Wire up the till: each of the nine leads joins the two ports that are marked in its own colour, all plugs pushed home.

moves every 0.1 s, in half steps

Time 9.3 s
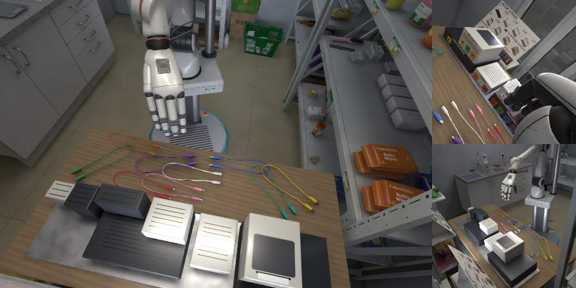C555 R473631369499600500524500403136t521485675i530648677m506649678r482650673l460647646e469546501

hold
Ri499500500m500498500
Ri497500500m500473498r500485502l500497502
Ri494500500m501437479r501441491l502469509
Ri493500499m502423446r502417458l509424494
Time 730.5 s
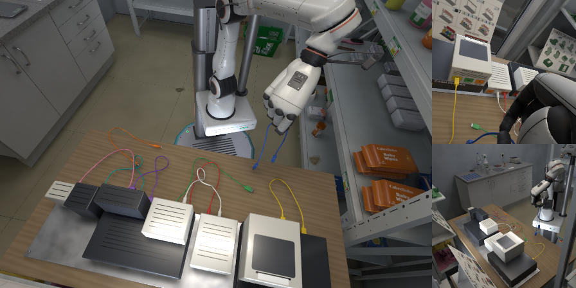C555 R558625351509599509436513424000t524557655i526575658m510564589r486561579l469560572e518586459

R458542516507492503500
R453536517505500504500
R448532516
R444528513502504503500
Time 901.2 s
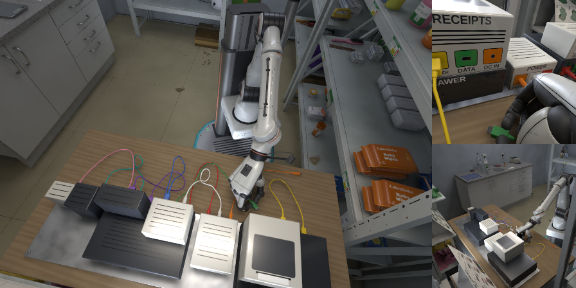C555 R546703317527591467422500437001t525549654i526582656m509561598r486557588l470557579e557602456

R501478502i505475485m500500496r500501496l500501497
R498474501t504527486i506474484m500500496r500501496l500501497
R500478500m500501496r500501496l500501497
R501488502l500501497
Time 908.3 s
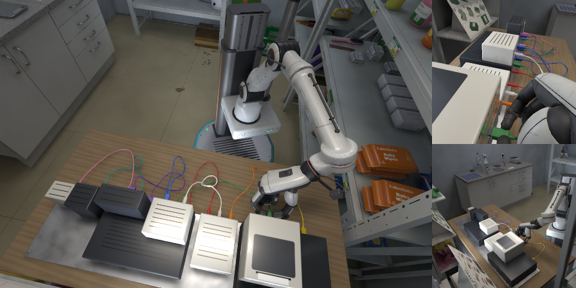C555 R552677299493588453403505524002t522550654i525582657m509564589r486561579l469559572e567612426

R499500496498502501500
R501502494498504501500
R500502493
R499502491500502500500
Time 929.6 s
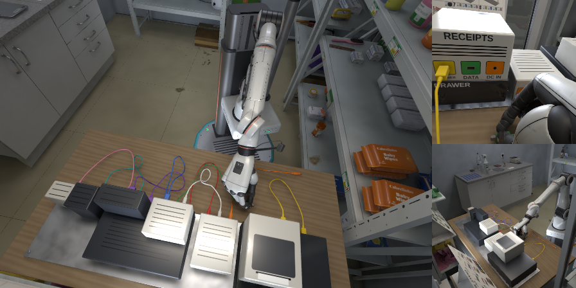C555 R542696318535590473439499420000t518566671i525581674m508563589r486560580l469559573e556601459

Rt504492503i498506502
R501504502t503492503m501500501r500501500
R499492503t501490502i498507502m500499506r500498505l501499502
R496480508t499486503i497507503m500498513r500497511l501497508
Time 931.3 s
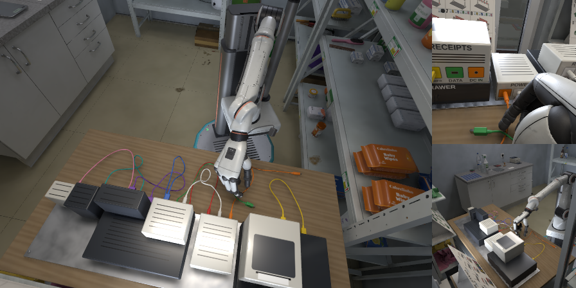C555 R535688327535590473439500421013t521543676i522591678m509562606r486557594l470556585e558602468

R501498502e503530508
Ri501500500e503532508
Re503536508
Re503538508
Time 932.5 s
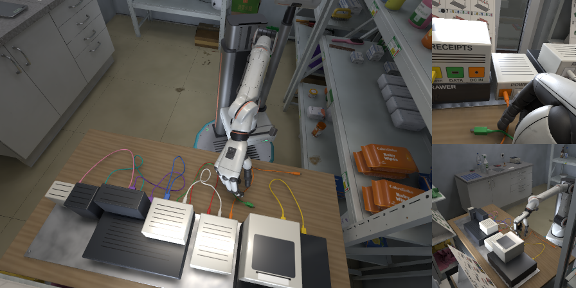C555 R535687327535590473439500421012t521543676i525590678m506562606r486557594l470556585e559625473

R500500500i501500500e500520500
Ri501501500e500514500
Ri501501500m499500500
Ri501501500
Rm499500500
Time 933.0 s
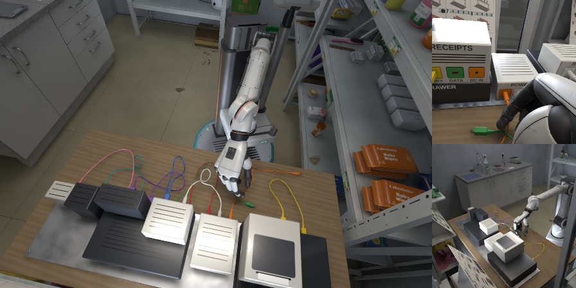C555 R535687327535590473439500421012t521543676i526590678m505562606r486557594l470556585e559628473

Rm499500500
Ri500501500m499500500
Rt500497500i500503500m499500500
R496502498500494500500t500492500i500508500m498500500
R493502493501484502500
R487504487503476505500i500505500
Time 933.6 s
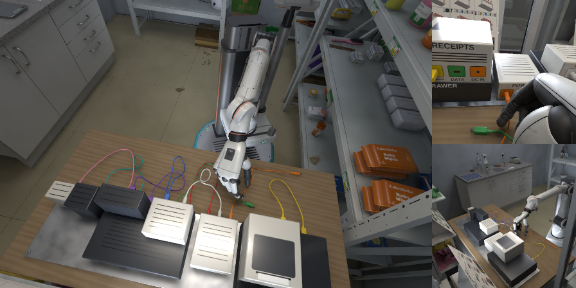C555 R534688327536590476444500417022t521536676i528596678m503562606r486557594l470556585e559628471

R482504483503470505500i500502500m499500500
R484504484503472505500m499500500
R488502489502480503500m498500500
R494500494499488503500
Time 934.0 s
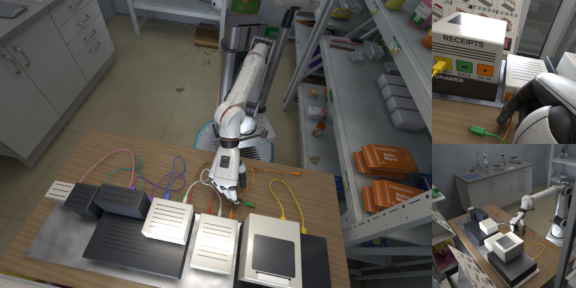C555 R531689324536592486461501408024t521535676i529598678m502562606r486557594l470556585e556628462

Ri500499500
Ri500499500
Rm499500500
hold
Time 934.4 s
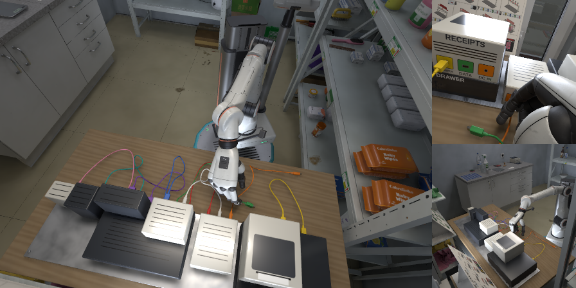C555 R531689324535592486463500407024t521535676i530598678m501561605r486557594l470556585e555628461

Rm499500500
hold
R503500501
Rr499500500
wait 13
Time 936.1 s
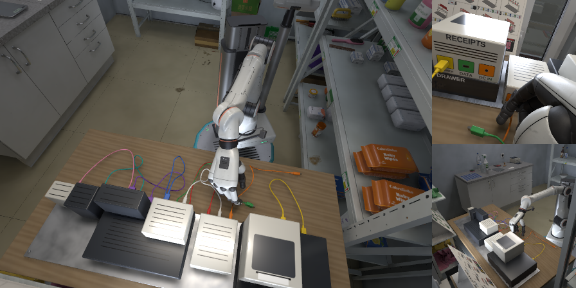C555 R531689324535592486463500407024t521535676i530598678m501561605r485557594l470556585e555628461

R508470504
R518440509
R534432515500500500500r499500500
R544450519
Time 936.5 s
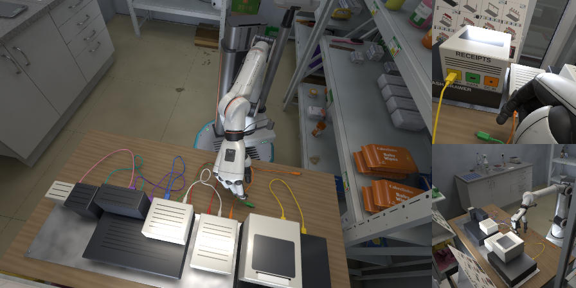C555 R536678326536592485462500407024t521535676i530598678m501561605r485557594l470556585e557628464

R533470514
hold
hold
Rm499501500
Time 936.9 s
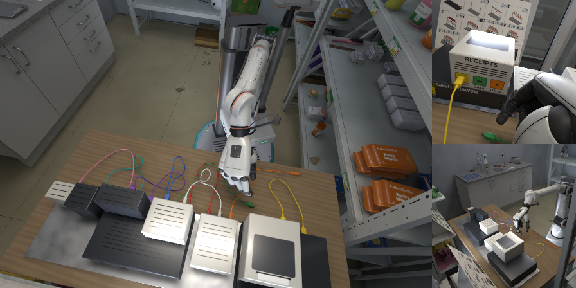C555 R539676327535592486462500407024t521535676i530598678m501561605r484557594l469556585e557628467

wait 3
Ri502501500
Rt500493502i502510502m499500507r500499503
Rt500476503i504526503m502505532r499499526l502496510
Rt501462501i505540500m499537560r498521560l501504543
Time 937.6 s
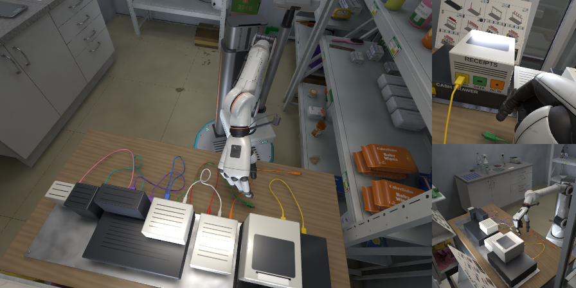C555 R539676327536592486462500407039t521525679i533612681m502560616r484554602l470554587e557628466

Rt501461497i507536496m497578562r497566573l495543566
Rt501473495i505519496m494572538r497583549l485581551
Rt500487497i498509498m494543509r499562516l490579517
Rt500495499i495503500m500521500r501528499l498548493
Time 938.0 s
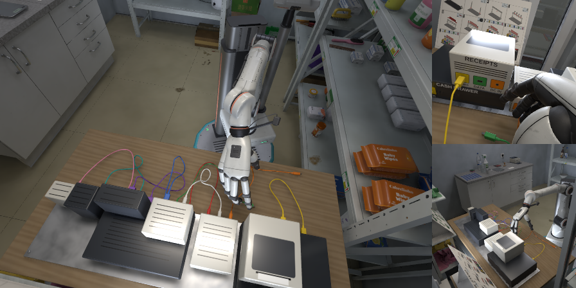C555 R539676327536592486463500407135t522486675i540648677m500637678r481634675l459627654e557628466

Ri494500500m497512500r501515498l501519492
Ri496500500m498507500r501509499l501509495
Rr501506499l501504498
Ri498500500m498500500
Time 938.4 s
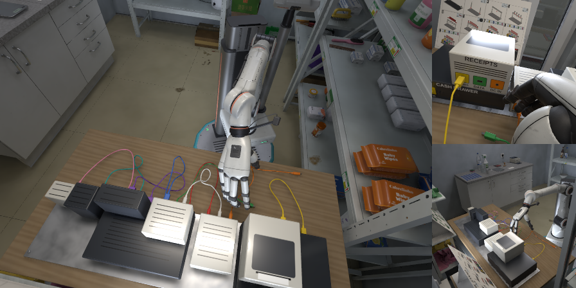C555 R539676327536592486462500407136t521484675i533649677m499650678r481647673l460646647e557628466

Ri497499500m499484500r501497500
Ri494500500m501450489r501462498l502483507
Ri492500499m505421458r503424473l506440505
Ri493500499m505434435r504420433l510413472
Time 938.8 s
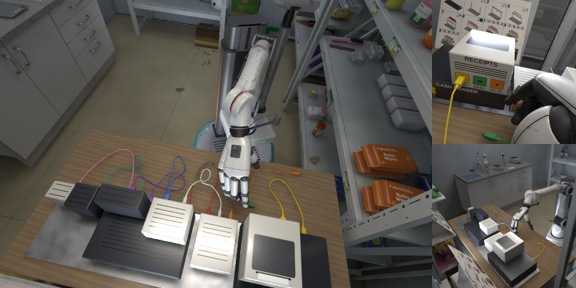C555 R539676327536592486462500407116t521484675i527648677m509595663r483603668l462622655e557628466

Ri498500500m494469447r503454427l508433436
Ri493506498m495489471r501488453l503472440
Ri498500500m499499493l501498470
Ri498499500m500499497r500500497l500501491
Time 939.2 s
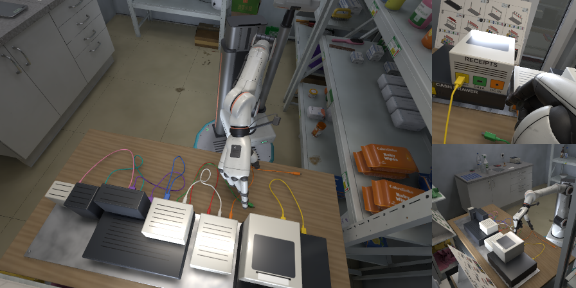C555 R539676327536592486462500407100t521484675i526648677m503562609r485557596l469555589e557628466

Rm500499497r500500498l501501496
Ri497500500l501500497
Ri498497501l501500498
Rt500506502i498487502m501500499
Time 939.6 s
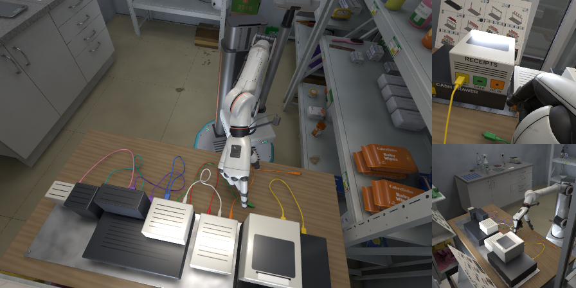C555 R539676327536592486462500407099t521484675i523648676m503561606r485557594l470555585e557628466

Rt500511502i499489502
Rt500511501i499491500
Rt500511500i499491500
Rt500509499i499489499
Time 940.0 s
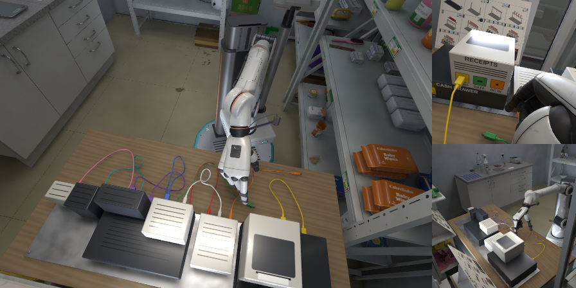C555 R539676327536592486462500407079t522497677i522633678m504562605r485557594l470555585e557628466

Rt499510500i499488500m501500500
Rt500511500i500489500
Rt500512500i500487500
Rt500510500i500488500
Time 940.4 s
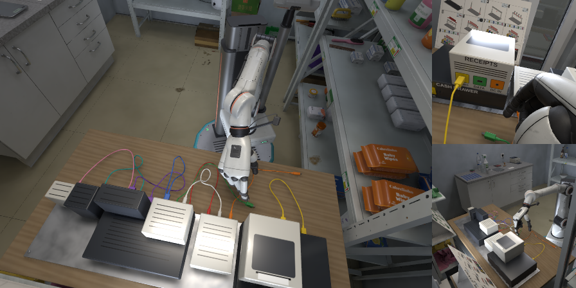C555 R539676327536592486462500407057t522511677i522618678m505561605r485557594l470555585e557628466

Rt500510500i500488500
Rt500510500i500488500m501501501
Rt500510500i499488500
Rt500510500i499488500
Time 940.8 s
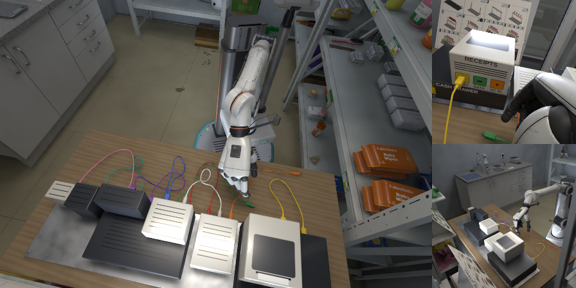C555 R539676327536592486462500407039t521524677i522607678m506561604r485557594l470555585e557628466

Rt500510500i499488500
Rt500510500i499487500
Rt500511500i499486499
Rt500511500i500487499m499502502
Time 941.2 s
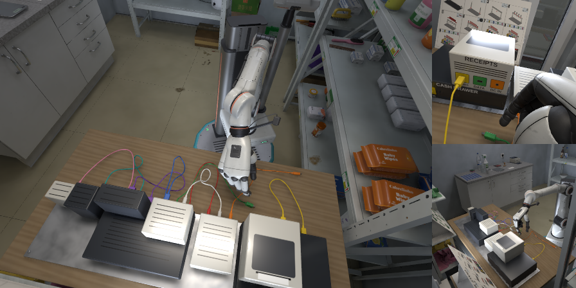C555 R539676327536592486462500407024t521535677i522600679m506560604r485557594l470555585e557628466

Rt500505500i500492499
Rt500504500i500494500m498501502
Rt500503499i500495499m498501501
Rt501514496i503484495m498501498r500501497l500501497
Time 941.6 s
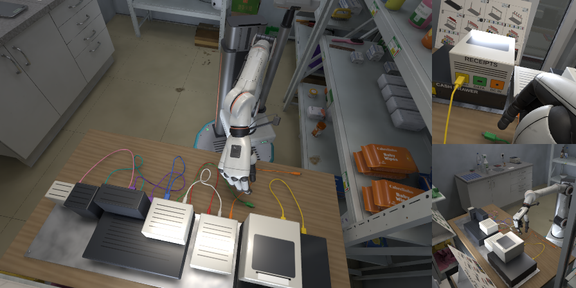C555 R539676327536592486462500407012t522543677i524592679m505560604r485557594l470555585e557628466

Rt500504499i501493498m498501501r500501500l500500499
Rt501511497i503487496m498501498r500501498l500501498
Rt501516494i503483494m498500496r500500496l501501496
Rt499494502i499506502m498501503r500499502l501500501
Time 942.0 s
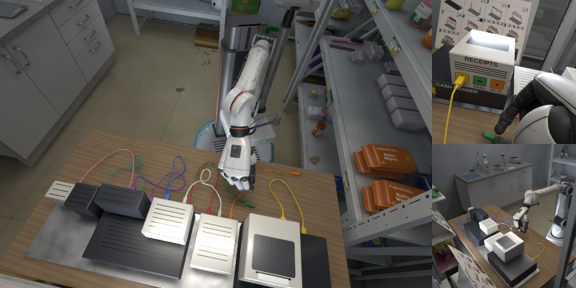C555 R539676327536592486462500407000t522554674i528578675m503561602r485558592l469556583e557628466

Ri499513504m498500503r500500503
Ri499513504m498500503r500500503
R497504499m498500502r500500501l500500501
R491514497i500504501m498500501
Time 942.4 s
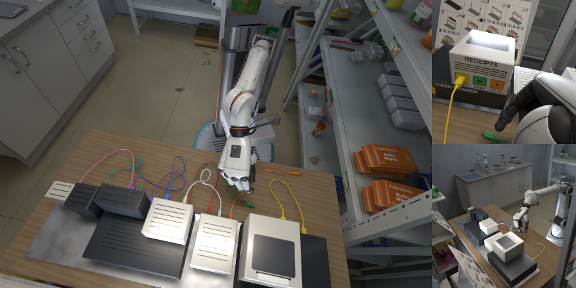C555 R539677327536592486462500407006t521546677i529585678m501561605r485557594l470555584e557628466

R484526494i501503500
R478532493
R476534492i501503501
R474538491
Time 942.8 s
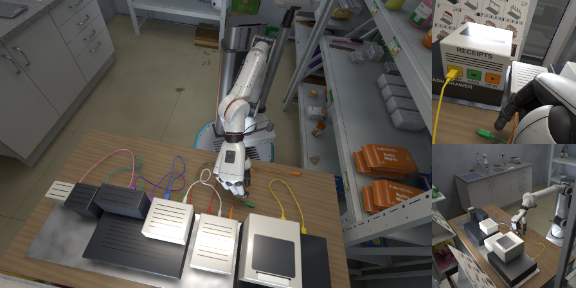C555 R535683325536592486463500407008t521545677i531587678m501562605r485557594l469555585e556628464

R480532492
R485522496
R490512499
R497504499
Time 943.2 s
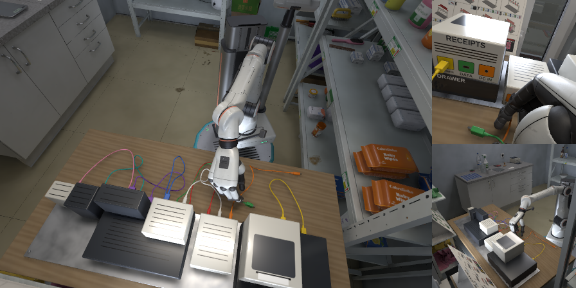C555 R531689324536592486463500407008t521545677i531588679m501561605r485557594l469555585e555628461

Rr500500499
hold
Rt500501500r499500500
Rt500506500i499496500m500500501
hold
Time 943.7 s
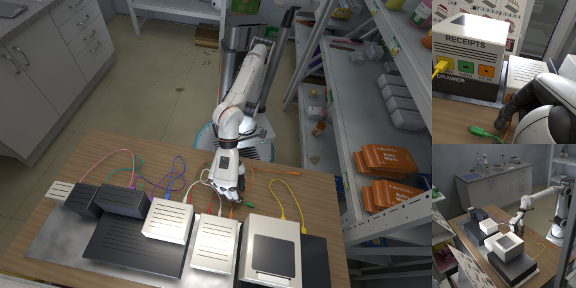C555 R531689324536592486462500407008t521546677i531588679m501561605r485557594l469556585e555628461

Rt500505500i499495499
Rt500505500i500495499
Rt500505500i500495500m500501500
Rt500505500i500497500
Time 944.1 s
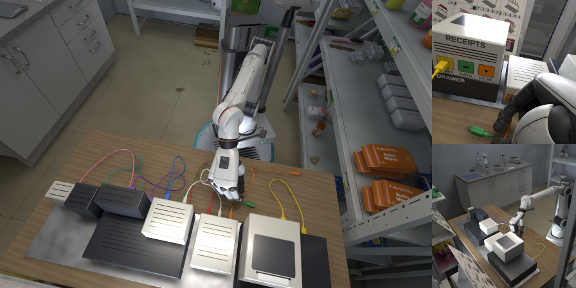C555 R531689324536592486462500407000t521554677i531582678m501561605r484557594l469556585e555628461

Rt500505500i500496500
Rt500504500i500496500
Rt500503500i500496500
Ri500496500
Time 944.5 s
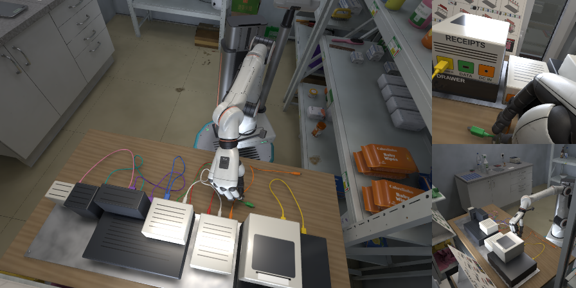C555 R531689324536592486462500407000t522559677i531577679m501562605r484557594l469556585e555628461

Ri500498500
Rt500506498i500495498m500500499r500500498l501500499
Rt501512496i501489496m500500496r500500496l501501496
Rt501518493i502484493m500499495r500500496
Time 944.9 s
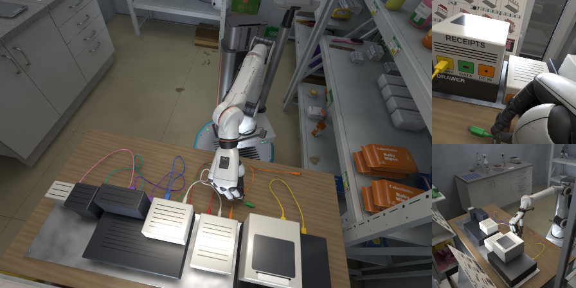C555 R531689324536592486462500407000t521562676i534574678m501562602r484557592l469556582e555628461

Rt501509497i500492497m499499495r500500497
Rt501504498i497497498m499499498
Rt502490502i495507501m499500501r500500501l501499501
Rt502480503i496515502m499500503r500500503l501499503
